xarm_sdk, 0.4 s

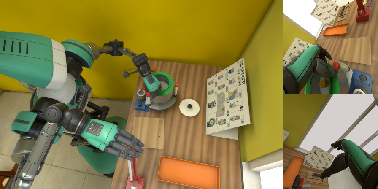R 449 -219 572, 49 -9 -86, 85 -15 50, 96, tips 15 -12 123, 21 106 124, 4 106 125, -13 107 122, -28 104 102. L 443 156 230, 0 0 -100, -73 69 0, 23, tips 18 -18 125, 15 -68 125, 6 -43 74, -10 -40 67, -21 -39 60. Base. Camera 574 -343 1129, -18 47 -86, 97 21 -8
right.set_servo_cartesian([449.3, -218.7, 572.1, 149.9, 0.2, 80.0])
right.set_gripper_position(850)
right.move_thumb(15.0, -12.0, 123.1)
right.move_index(21.1, 105.7, 124.2)
right.move_middle(4.0, 106.3, 125.3)
right.move_ring(-12.5, 106.7, 121.6)
right.move_little(-28.2, 104.4, 102.2)
left.set_servo_cartesian([443.4, 156.1, 230.4, 179.8, 0.1, -133.4])
left.set_gripper_position(204)
left.move_thumb(18.2, -17.8, 125.0)
left.move_index(15.0, -68.2, 125.1)
left.move_middle(6.2, -43.5, 73.9)
left.move_ring(-9.8, -40.5, 66.5)
left.move_little(-21.0, -38.7, 59.8)
base.move(0.0, 0.0, 0.0)

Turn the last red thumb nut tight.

right.set_servo_cartesian([452.1, -218.7, 571.0, 150.0, 0.2, 80.0])
left.set_servo_cartesian([416.1, 165.8, 228.9, 180.0, 0.1, -133.5])
left.set_gripper_position(132)
left.move_thumb(14.5, -25.9, 124.0)
left.move_index(15.0, -67.8, 125.1)
left.move_middle(6.1, -43.2, 73.7)
left.move_ring(-9.8, -40.6, 65.9)
left.move_little(-20.8, -38.6, 59.8)
base.move(0.5, 0.1, 0.0)
